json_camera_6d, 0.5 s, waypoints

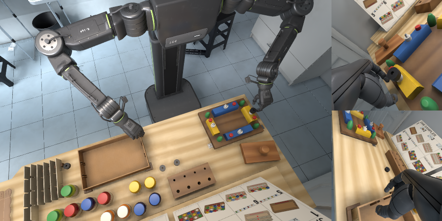R -131 102 810, 1 44 90, 85 47 -24, 19, tips 13 17 104, 13 62 106, 5 36 62, -8 34 56, -18 33 50. L 467 -20 902, 1 45 89, -20 -88 44, 18, tips 13 -18 104, 13 -60 105, 6 -37 55, -9 -35 48, -18 -34 44. Base. Camera 845, -1 -44 -90
{"right": {"position": [-0.131, 0.102, 0.810], "rotation": [0.529, -0.764, 0.370, 0.848, 0.470, -0.243], "gripper": 0.019, "thumb": [0.013, 0.017, 0.104], "index": [0.013, 0.062, 0.106], "middle": [0.005, 0.036, 0.062], "ring": [-0.008, 0.034, 0.056], "little": [-0.018, 0.033, 0.050]}, "left": {"position": [0.467, -0.020, 0.902], "rotation": [-0.980, 0.183, -0.081, -0.200, -0.876, 0.439], "gripper": 0.018, "thumb": [0.013, -0.018, 0.104], "index": [0.013, -0.060, 0.105], "middle": [0.006, -0.037, 0.055], "ring": [-0.009, -0.035, 0.048], "little": [-0.018, -0.034, 0.044]}, "base": [0.000, 0.000, 0.000]}

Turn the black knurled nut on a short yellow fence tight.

{"right": {"position": [-0.130, 0.102, 0.810], "rotation": [0.529, -0.763, 0.371, 0.848, 0.471, -0.241], "gripper": 0.019, "thumb": [0.013, 0.017, 0.104], "index": [0.013, 0.062, 0.106], "middle": [0.005, 0.036, 0.062], "ring": [-0.009, 0.034, 0.055], "little": [-0.018, 0.033, 0.049]}, "left": {"position": [0.427, -0.014, 0.900], "rotation": [-0.980, 0.183, -0.080, -0.199, -0.877, 0.438], "gripper": 0.018, "thumb": [0.013, -0.019, 0.104], "index": [0.013, -0.061, 0.105], "middle": [0.005, -0.036, 0.062], "ring": [-0.009, -0.034, 0.053], "little": [-0.017, -0.032, 0.048]}, "base": [0.000, 0.000, 0.000]}
